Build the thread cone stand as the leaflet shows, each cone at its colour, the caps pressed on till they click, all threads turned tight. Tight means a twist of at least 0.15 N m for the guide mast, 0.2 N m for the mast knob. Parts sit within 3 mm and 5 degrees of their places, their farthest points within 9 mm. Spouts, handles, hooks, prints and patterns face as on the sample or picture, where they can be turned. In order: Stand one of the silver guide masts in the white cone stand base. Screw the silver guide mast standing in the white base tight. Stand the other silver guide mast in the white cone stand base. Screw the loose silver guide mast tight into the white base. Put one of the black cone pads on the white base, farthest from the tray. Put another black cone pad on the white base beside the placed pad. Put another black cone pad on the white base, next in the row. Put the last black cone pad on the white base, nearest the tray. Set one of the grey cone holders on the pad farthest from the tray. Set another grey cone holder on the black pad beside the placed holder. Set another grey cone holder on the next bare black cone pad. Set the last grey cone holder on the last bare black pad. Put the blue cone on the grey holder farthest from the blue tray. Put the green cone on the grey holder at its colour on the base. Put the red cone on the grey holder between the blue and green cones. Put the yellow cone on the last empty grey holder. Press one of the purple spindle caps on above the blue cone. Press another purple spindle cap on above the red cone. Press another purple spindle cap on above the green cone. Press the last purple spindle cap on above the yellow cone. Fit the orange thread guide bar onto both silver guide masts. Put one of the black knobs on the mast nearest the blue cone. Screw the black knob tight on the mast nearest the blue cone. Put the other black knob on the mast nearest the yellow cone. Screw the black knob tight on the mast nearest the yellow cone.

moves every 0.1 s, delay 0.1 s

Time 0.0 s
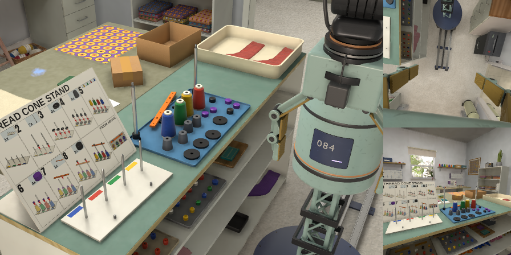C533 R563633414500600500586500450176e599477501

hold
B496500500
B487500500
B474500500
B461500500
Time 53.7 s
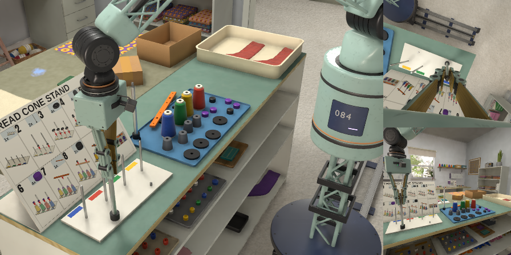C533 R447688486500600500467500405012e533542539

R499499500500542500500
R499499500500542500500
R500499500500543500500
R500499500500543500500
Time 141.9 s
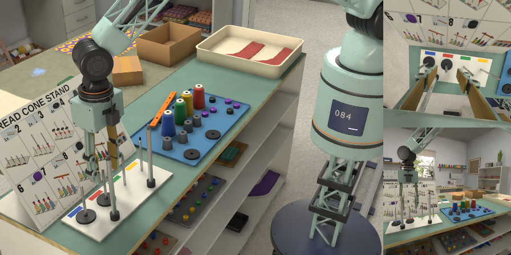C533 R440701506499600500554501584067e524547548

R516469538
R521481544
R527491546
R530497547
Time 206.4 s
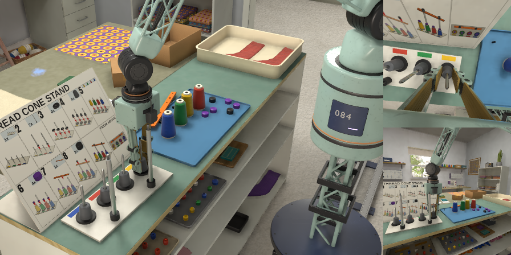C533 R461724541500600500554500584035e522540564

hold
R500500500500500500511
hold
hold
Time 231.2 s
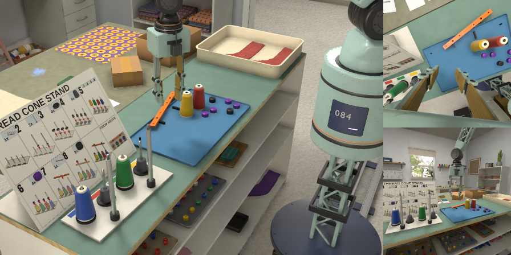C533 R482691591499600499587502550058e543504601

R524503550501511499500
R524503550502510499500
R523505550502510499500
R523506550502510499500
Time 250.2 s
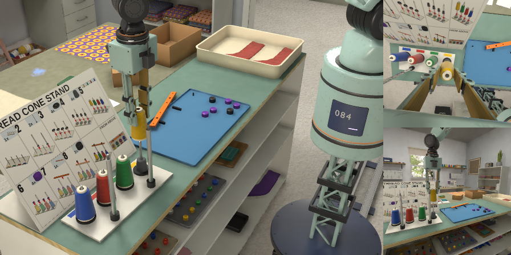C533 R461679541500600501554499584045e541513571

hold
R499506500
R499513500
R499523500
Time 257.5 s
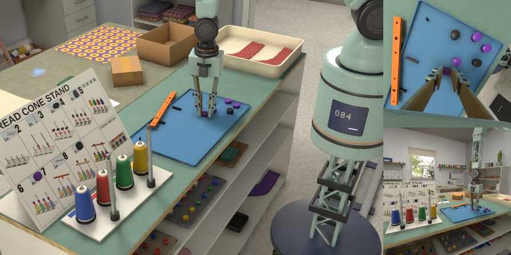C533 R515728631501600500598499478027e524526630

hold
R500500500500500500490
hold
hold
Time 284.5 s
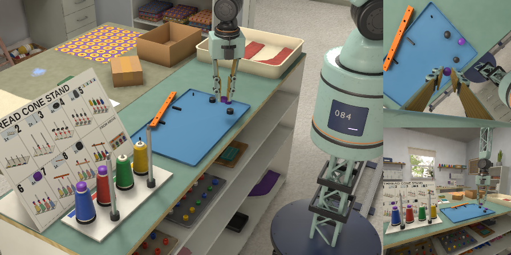C533 R531708625500600500599500514027e541506625

R471488468500492500500
R470491463500491501500
R468491458499490501500
R465491454499489501500
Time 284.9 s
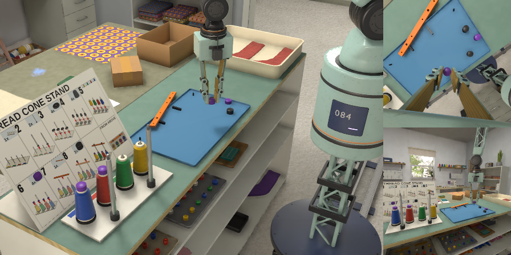C533 R518702611501600501596499526027e544503612

R464491454499489501500
R465492454498489501500
R465492455498489501500
R465492455498489501500
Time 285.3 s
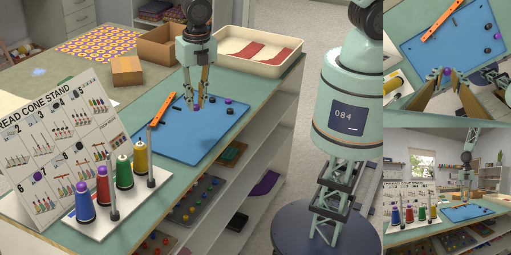C533 R505699594501600502592498539027e545503598

R465492454498490501500
R464492455498490501500
R464493456498489501500
R464492455498489501500
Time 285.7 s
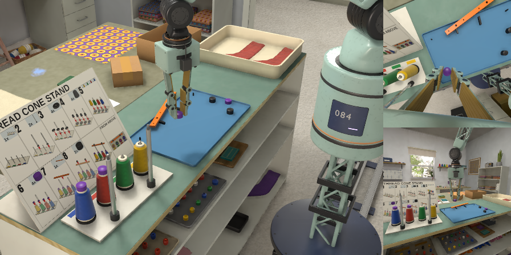C533 R491695575501600502585498553027e544506586

R464492455498489502500
R465493456498489502500
R464494455498489501500
R464495455499489501500
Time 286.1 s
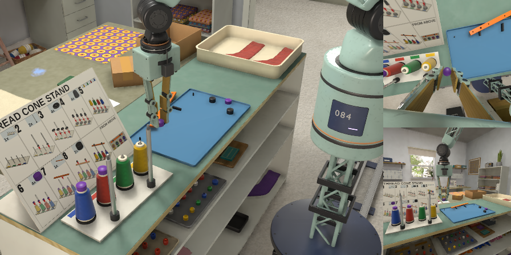C533 R474691554501600501574498568027e541511576

R464496455499490501500
R464498455498490502500
R464500456498489502500
R468505462498490502500
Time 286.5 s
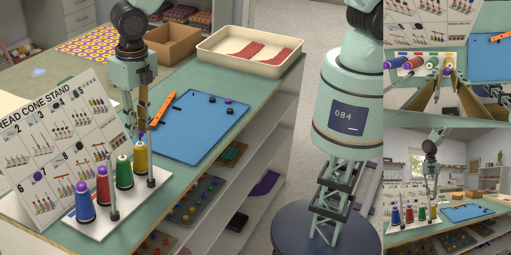C533 R459689535501600502563498578027e536520566

R475508470499493502500
R484511481498495502500
R491511490
R496509497
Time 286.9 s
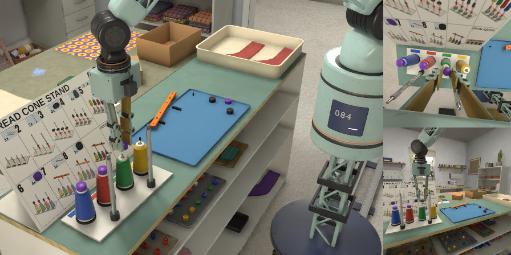C533 R450691524501600502555498584027e531530559

R498504500499500501500
R499502501
hold
hold
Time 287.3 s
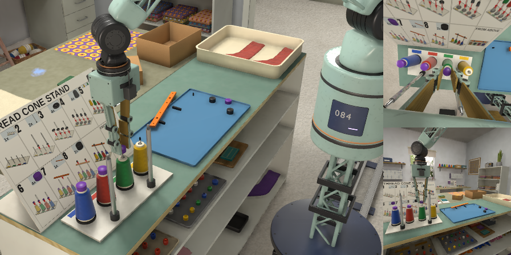C533 R449694523500600500554500584027e531531559

hold
R500505500
R500509500
R500511500
R500510500
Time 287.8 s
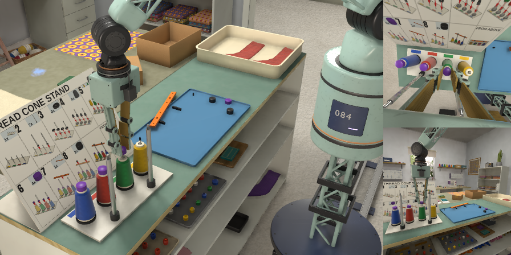C533 R449695523500600500554500584027e530532558

R500508500
R500508500
R500506500
R500507500
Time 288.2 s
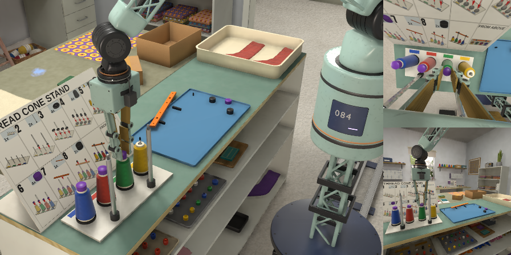C533 R449699523500600500554500584027e528534558

R499509500
R499512500
hold
hold
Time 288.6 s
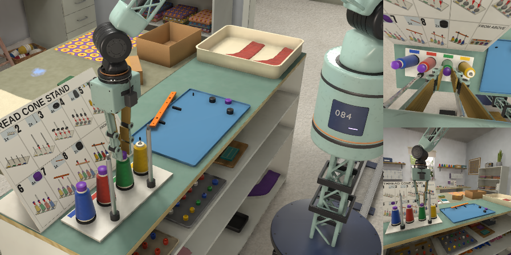C533 R449699523500600500554500584027e528534558

R499510500
R499506500
R499503500
R500500499
hold
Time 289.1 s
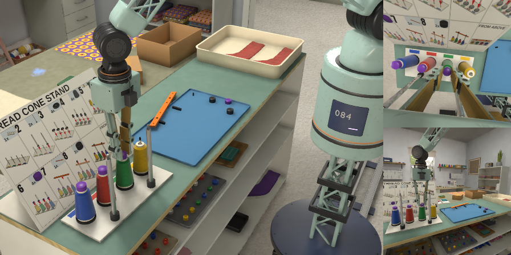C533 R449699523500600500554500584027e528534558

hold
R499500500501500500511
hold
hold
hold
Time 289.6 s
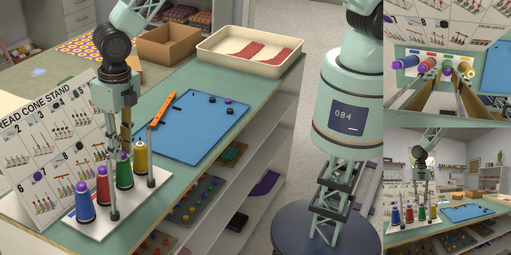C533 R449699523500600500554500584035e529534558

hold
hold
R501491501
R503483504500501500500
R509478513500504500500
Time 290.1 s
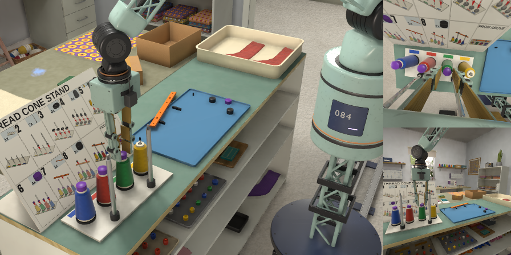C533 R449698523500600501554500584038e529533558

R516481523500507500500
R523488535500511500500
R530495543500514499500
R531503548500515499500
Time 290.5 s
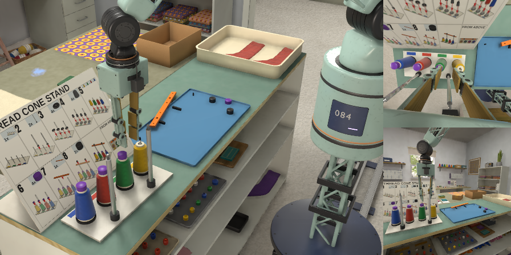C533 R454691530499600500560501580038e534523564

R532507548500515499500
R533509547501515498500
R532510547501515498500
R531510547501515498500
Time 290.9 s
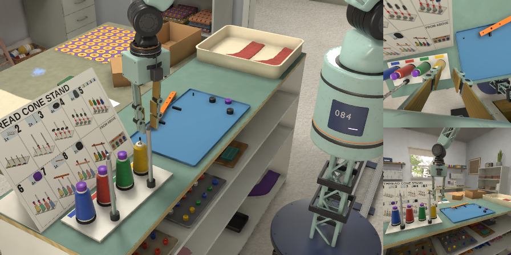C533 R469693552498600499578502563038e538514575

R532509548501515498500
R532509547501515498500
R532510547502515499500
R532509547502515499500
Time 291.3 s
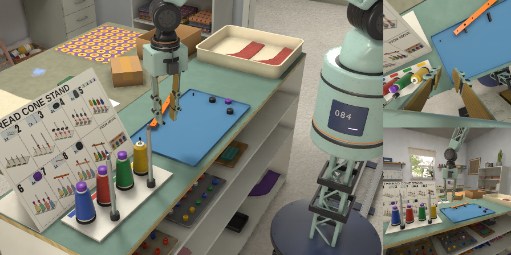C533 R482697571499600499590502545038e540510586

R532509547501515499500
R531510547501515498500
R532510547501515498500
R532510547502515498500
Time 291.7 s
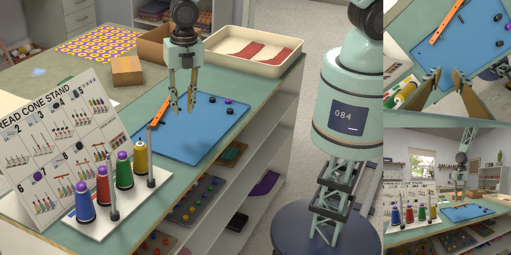C533 R494700589498600499596502526038e541507598

R532509547502515499500
R531509547501515499500
R532509547501515499500
R532510547501515498500
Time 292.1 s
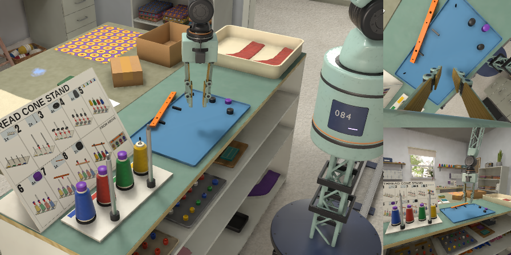C533 R509704611498600499600502502038e541506612

R531511546501515498500
R531511546501515499500
R531512546501515499500
R531513545501514499500
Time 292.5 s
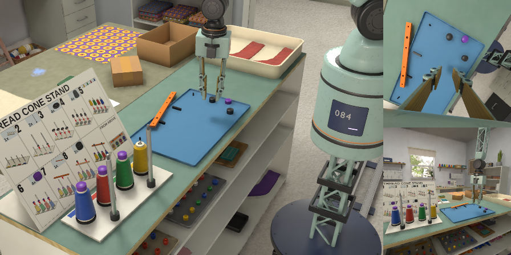C533 R522709631499600499598501480038e540507628

R529514544500513499500
R527514540500512499500
R522514534500511499500
R515514524501508499500
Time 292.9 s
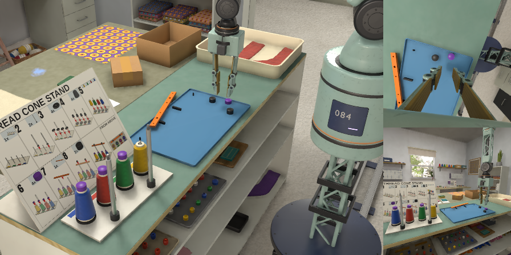C533 R534714649499600499592500461038e540511647

R509513514501504499500
R504508506
R501505503
R500502501501500500500
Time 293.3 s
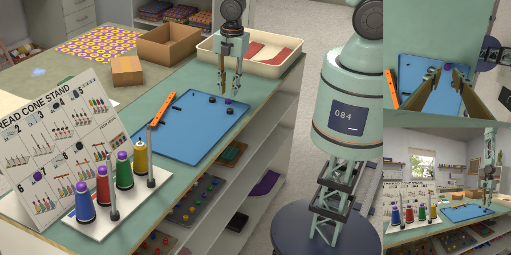C533 R539718656500600499589500453038e539516656

hold
hold
hold
R500509499
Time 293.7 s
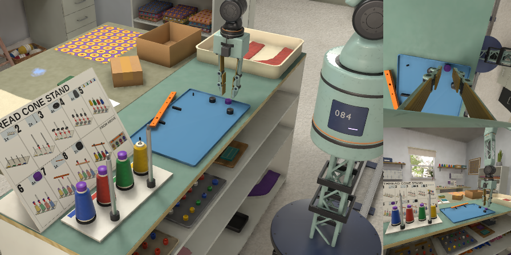C533 R539719656500600500589500454038e539517656

R500517499
R499520500
R500516500
R500510500
